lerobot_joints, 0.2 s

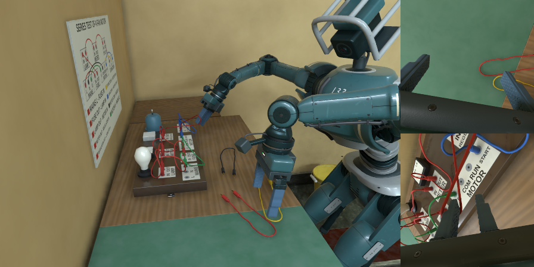R joints 109 70 -109 114 71 -55 98, 534 -304 125, 61 11 -79, -55 -65 -52, 26. L joints -25 121 27 108 -69 71 -149, 448 354 173, 18 0 -98, 0 -100 0, 110. Torso joints 321. Base. Camera 640 957 595, -8 -92 -38, -99 10 -5
{"right_j1.pos": 108.8, "right_j2.pos": 69.7, "right_j3.pos": -108.7, "right_j4.pos": 114.1, "right_j5.pos": 71.0, "right_j6.pos": -55.5, "right_j7.pos": 98.1, "right_grip.pos": 24, "left_j1.pos": -24.9, "left_j2.pos": 121.3, "left_j3.pos": 26.7, "left_j4.pos": 107.8, "left_j5.pos": -68.7, "left_j6.pos": 70.8, "left_j7.pos": -149.4, "left_grip.pos": 100, "t1.pos": 320.6, "forward.pos": 0.0, "left.pos": 0.0, "turn_left.pos": 0.0}

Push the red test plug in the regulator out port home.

{"right_j1.pos": 108.3, "right_j2.pos": 70.1, "right_j3.pos": -107.6, "right_j4.pos": 114.9, "right_j5.pos": 69.8, "right_j6.pos": -56.4, "right_j7.pos": 96.7, "right_grip.pos": 26, "left_j1.pos": -24.1, "left_j2.pos": 120.4, "left_j3.pos": 26.2, "left_j4.pos": 108.4, "left_j5.pos": -69.3, "left_j6.pos": 71.0, "left_j7.pos": -149.4, "left_grip.pos": 100, "t1.pos": 321.4, "forward.pos": -0.1, "left.pos": 0.2, "turn_left.pos": 0.0}
